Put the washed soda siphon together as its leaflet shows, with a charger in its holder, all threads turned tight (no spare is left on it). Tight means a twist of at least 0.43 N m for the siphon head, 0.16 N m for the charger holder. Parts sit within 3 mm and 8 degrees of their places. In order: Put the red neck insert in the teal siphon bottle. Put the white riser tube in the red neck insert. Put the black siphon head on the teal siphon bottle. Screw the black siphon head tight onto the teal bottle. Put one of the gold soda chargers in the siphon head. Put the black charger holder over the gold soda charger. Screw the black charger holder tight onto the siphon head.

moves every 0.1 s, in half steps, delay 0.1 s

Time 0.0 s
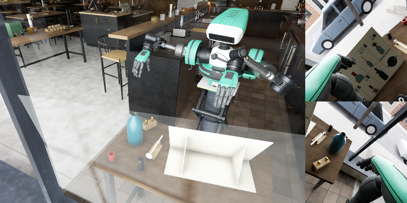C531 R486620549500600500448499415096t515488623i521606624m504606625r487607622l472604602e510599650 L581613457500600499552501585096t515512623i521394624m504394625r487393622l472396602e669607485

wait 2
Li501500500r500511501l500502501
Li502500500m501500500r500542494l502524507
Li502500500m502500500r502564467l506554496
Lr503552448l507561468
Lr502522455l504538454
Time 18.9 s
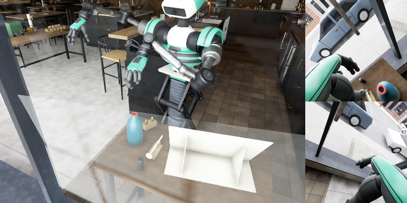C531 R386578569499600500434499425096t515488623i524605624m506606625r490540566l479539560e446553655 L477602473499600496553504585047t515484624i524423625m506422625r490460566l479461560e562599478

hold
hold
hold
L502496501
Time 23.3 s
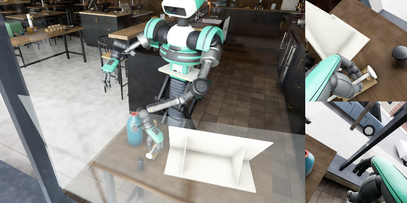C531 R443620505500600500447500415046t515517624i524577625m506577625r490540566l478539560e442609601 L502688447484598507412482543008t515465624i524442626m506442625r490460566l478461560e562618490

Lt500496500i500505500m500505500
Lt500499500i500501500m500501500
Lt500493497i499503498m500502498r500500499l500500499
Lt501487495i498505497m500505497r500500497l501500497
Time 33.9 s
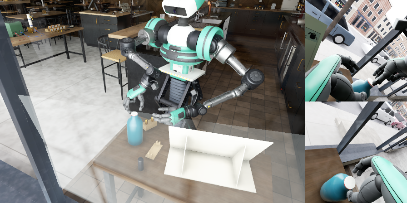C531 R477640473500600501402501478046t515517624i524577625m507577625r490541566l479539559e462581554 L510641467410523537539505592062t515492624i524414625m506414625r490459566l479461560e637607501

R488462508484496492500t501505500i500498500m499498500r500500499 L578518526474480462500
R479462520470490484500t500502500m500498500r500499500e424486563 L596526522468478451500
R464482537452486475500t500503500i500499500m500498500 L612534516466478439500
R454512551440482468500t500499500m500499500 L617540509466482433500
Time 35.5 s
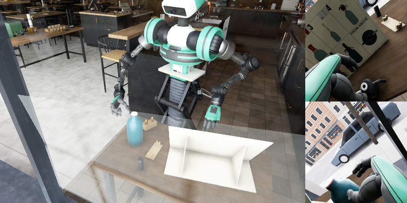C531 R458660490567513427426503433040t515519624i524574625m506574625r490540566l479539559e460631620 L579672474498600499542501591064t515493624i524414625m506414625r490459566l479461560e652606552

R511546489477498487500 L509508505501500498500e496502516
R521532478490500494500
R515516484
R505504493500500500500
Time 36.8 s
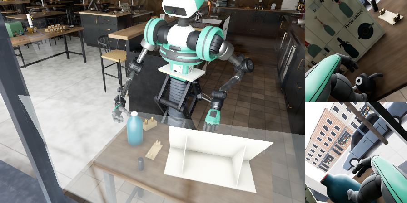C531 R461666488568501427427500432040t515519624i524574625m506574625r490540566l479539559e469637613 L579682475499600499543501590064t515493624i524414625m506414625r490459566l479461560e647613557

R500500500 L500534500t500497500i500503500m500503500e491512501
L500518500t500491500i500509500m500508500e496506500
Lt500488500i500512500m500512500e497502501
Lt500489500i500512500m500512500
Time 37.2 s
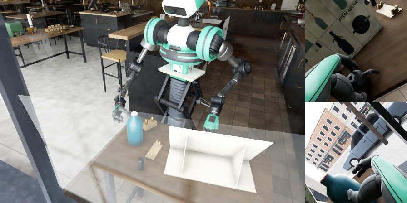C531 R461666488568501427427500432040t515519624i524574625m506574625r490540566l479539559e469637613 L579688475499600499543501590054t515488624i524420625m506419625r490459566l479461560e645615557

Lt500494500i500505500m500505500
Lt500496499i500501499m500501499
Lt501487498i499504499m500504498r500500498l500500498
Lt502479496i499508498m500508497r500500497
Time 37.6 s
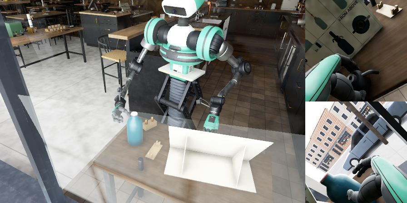C531 R461666488568501427427500432040t515519624i524574625m506574625r490540566l479539559e469637613 L579688475499600499543501590047t515485625i524424625m506423626r490459566l479461560e645615557

Lt502479496i499510498m500510497l501500497
Lt501478496i499512498m499512497r500500497
Lr500500497l501499498
Ll500500498
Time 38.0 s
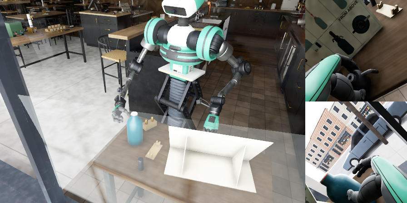C531 R461666488568501427427500432040t515519624i524574625m506574625r490540566l479539559e469636613 L579688475499600499543501590044t515483624i524425625m506424625r490459562l479461556e645615557

Lm500511497r500500497l500500498
hold
Rt500498500i500503500m500501500 Lr500499497l500499498
Rt500486501i500518499m500510500r499500505l500500501
Rt498468498i499532495m500524498r498510528l500500517
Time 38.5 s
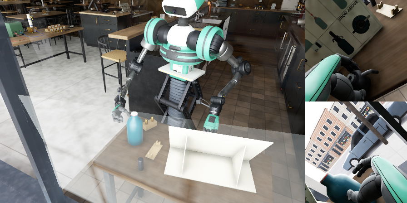C531 R461666488568501427427500432047t515516625i524579625m506576625r490540567l479539559e469636613 L579688475499600499543501590044t515484624i524425625m506424625r490459558l479460553e645615557

Rt498455488i498547484m499541491r495544547l497519540 Lr500499498l500499498
Rt502459482i497535485m498545484r498575537l492560539
Rt501475484r499575512l490581511
Rt501490491i499509494l490565486 Lr499499499
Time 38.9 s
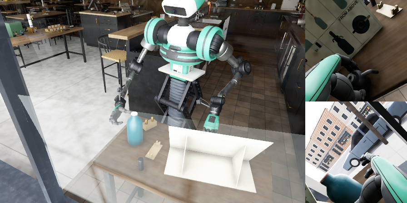C531 R461666488568501427427500432096t515467610i521625610m505625612r487607615l472593605e469636613 L579688475499600499543501590044t515484624i524425625m506424625r490458556l478459551e645615557

Rt500497496m499505496l498532480
Rr500511494l501510489
R511498489t500504504i500494505m500493505r500499503l505491509 L500494500
R528498468t500511509i500488510m500488510r500492508l503489511 L500484500
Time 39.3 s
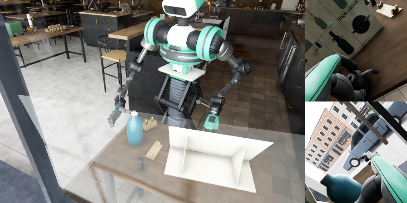C531 R461666487568501427427500432096t515465607i521628608m504629610r487628607l470621588e469637613 L579688475499600499543501590044t515484624i524425625m506424625r490457556l478459551e645614557

R550498444t500511509i500488510m500488510r500489509l501488510 L503464497506498502500
R568498425t500510507i500487508m500488508r500488508l500495504 L509442493514494503500
R567496427t500506504i500493504m500494503r500494504l500496503 L490424481523490507500e508500462
R555498442t500505502i500494503m500495503r500495503 L448418463533486509500e484540419
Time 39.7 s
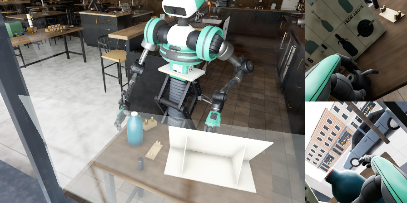C531 R473666475569501427427500431096t515477617i521613620m504614621r487614618l472608600e475638602 L579678474497600507540495592044t515484624i524425625m506424625r490457556l478459551e648612554

R531500465t500504502i500492505m500492504r500492504l500496503 L411414448539482511500e464560372
R513500484t500505503i500490505m500489504r500488503l500492505 L397412440539478511500e451552344
Rt500508505i500489504m500489503r500489502l500489506 L400410442536476507500
Rt500495497i500489501m500490501r500490501 L407406447530474505500
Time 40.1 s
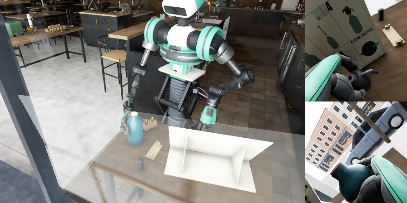C531 R477666470568501427427500432096t515483621i521603625m504603625r488602621l472600605e477639598 L561661464487594531528474592044t515484624i524425625m506424625r490457556l478459551e639622526

Ri500490501m500489501r500488500l500492504 L410398454525472503500
Ri500489500m500488500r500487500l500502499 L410396461519468501500
Ri500489500m500488500r500489500 L405396469511466498500
Rt500514508i500501500m500502500r500499500l500499500 L399398478504466495500e405464386
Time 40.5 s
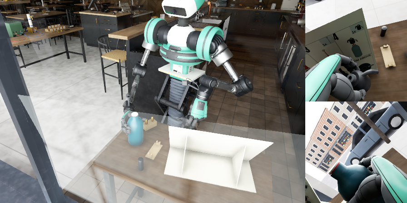C531 R477666470568501427427500432096t515474615i521590626m504590625r488589621l472597606e477639599 L543641456478589540508461592044t515484624i524425625m506424625r490457556l478459551e623621500

Rt500522510i500502500m500504500l500499500 L391408492499466491500e398452392
Rt500522509i500501501l500499501 L385420503492464486500e384448406
Rt500518505i500496500m500499500r500498500l500498501 L381440514489466485500e375448424
Ri500493501m500498500l500498501 L382458523484470485500e387426432
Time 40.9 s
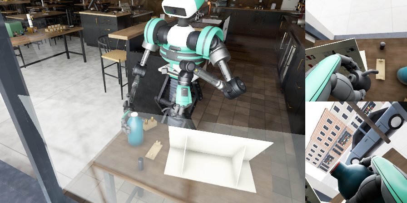C531 R477666470568501427427500432090t516489623i521594626m504593625r487592621l472596607e477639599 L520625456478592532483464592044t515484624i524425625m506424625r490457556l478459551e601612481

Rt498513503i500491501m500497500l500499500 L388478529482472485500e397402439
Rr500496500l500498501 L389496536479472481500e388390452
Rm500498500 L387512542476472478500e371390473
Rt497512503r501496500l500497501 L384530549475472475500e347402503
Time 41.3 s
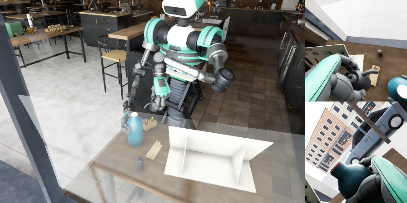C531 R477666470568501427427500432088t516490624i521593626m504592626r487592621l472596607e477639599 L498625462486598516461480590044t515484624i524425625m506424625r490457556l478459551e577592471

L384546556472472474500e329422537
R500502500l500499500 L400552553476478478500e348446555
Rl500496502 L428546543485488488500e394464551
R501504498 L460532525494496498500e443478531
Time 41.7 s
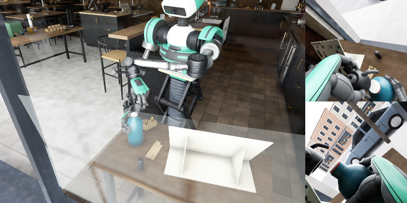C531 R477666470568501427427500432090t516488623i521593626m504592626r488592621l473594607e477639598 L479634471501600499446501584044t515484624i524425625m506424625r490457556l478459551e548580480

L485516511
hold
Rl500499500 L503500499500500500500
hold
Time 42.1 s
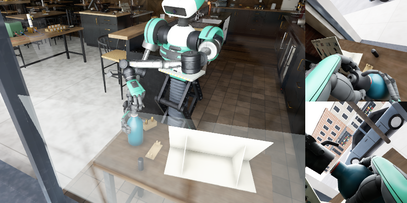C531 R477666470568502427427500432089t516488623i521592626m504592626r488592621l473594607e477639598 L477636473500600498446501584044t515484624i524425625m506424625r490457556l478459551e546578481

Rt496513503l500497501
L499500497
L498504493504500500500
L498508489506500500500e496494500
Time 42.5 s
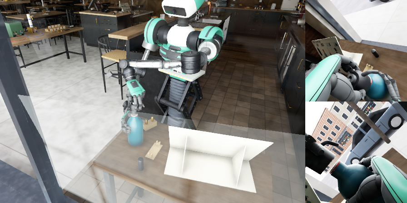C531 R477666470568501427427500432089t516489623i521592626m504592626r488592621l473594607e477639598 L477636473500600499445501584044t515484624i524425625m506424625r490457556l478459551e546578481

L497514486507500498500e497492501
L496514488504500500500t502477495i498511498e495492502
L498514493
L499512497502500501500
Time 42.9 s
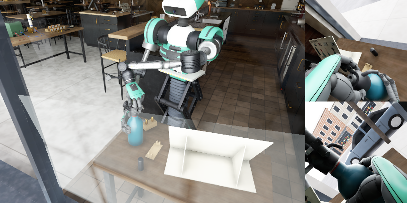C531 R477666470568501427427500432089t516489623i521592626m504592626r488591621l473594607e477639598 L476639471501600502445498584044t515484624i524425625m506424625r490457556l478459551e545577482

L501514498
L500512500
L500512500
L500514500
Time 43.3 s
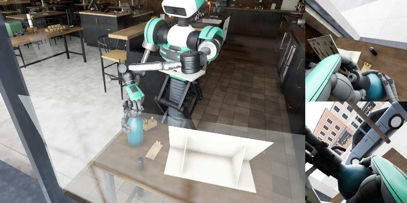C531 R477666470568501427427500432089t515488623i521592626m504592626r488591621l473594607e477639598 L476641471500600503445498584044t515483624i524425625m506424625r490457556l478459551e545578482

L501514498
Rt499512503r499496501l500497501
hold
L500502500
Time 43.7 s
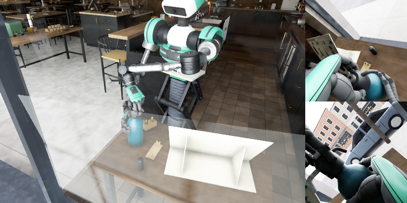C531 R477666470568501427427500432088t515489623i521592626m504592626r487591622l473593608e477639598 L476643471501600503445498584044t515484624i524425625m506424625r490457556l478459551e545579482

hold
L498500499500526500500
L498500499500570500500e539478470
L499500497500606500500
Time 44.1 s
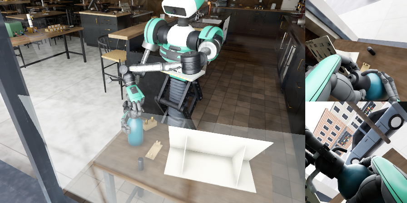C531 R477666470568501427427500432088t515489623i521592626m504592626r487591622l473593608e477639598 L476643471501600503463498593044t516484624i523425625m505425625r490457556l478459551e548578480

L503500499500618500500
L502500501500620500500e591476458
L500500500500620500500
L498500499500622500500e590482473
